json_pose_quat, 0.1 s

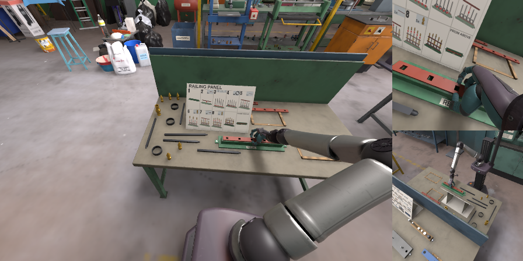R 590 -79 36, -4 34 -94, 100 6 -3, 11, tips 19 27 107, 21 67 108, 5 40 64, -10 43 56, -22 42 51. Base. Head 10 50. Camera 18 166 747, 64 12 -76, 18 -98 0
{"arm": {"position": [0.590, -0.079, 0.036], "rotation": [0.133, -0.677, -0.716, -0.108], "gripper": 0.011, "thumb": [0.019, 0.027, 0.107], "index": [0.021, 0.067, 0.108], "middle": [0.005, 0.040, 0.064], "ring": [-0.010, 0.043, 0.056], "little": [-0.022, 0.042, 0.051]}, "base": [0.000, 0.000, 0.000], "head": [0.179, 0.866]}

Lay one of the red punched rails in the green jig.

{"arm": {"position": [0.590, -0.079, 0.035], "rotation": [0.134, -0.677, -0.715, -0.109], "gripper": 0.016, "thumb": [0.013, 0.017, 0.115], "index": [0.021, 0.066, 0.108], "ring": [-0.010, 0.043, 0.055], "little": [-0.021, 0.041, 0.052]}}
